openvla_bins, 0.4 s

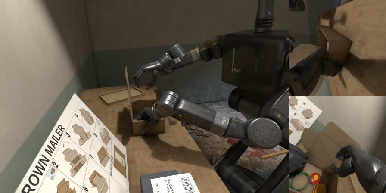R -4 -50 864, -32 89 32, -94 -25 -23, 31, tips 15 26 123, 21 72 125, 4 72 125, -12 70 122, -28 72 109. L -6 152 799, -58 76 29, -9 29 -95, 3, tips 19 -43 123, 19 -62 124, 5 -59 124, -11 -57 121, -27 -59 109. Base. Camera 1277, -6 -92 -39

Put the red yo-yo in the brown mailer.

110 68 108 85 90 154 71 128 130 128 128 126 128 128 127 127 128 128 128 128 128 128 128 128 128 128 128 128 0 128 128 128 128 128 128 128 128 128 128 128 128 128 128 128 128 128 128
